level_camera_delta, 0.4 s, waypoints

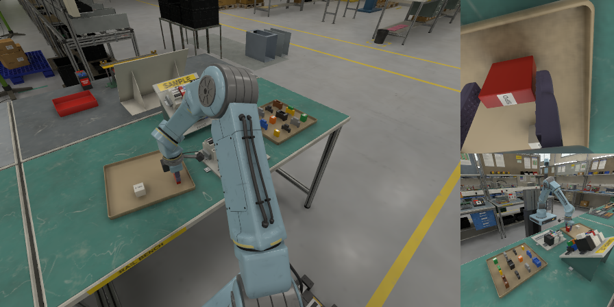R -194 611 563, 0 100 0, 43 0 -90, 55. Base. Camera 653, 0 66 75, 100 0 0

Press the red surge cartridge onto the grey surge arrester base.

R499502502500500500480 B500500500
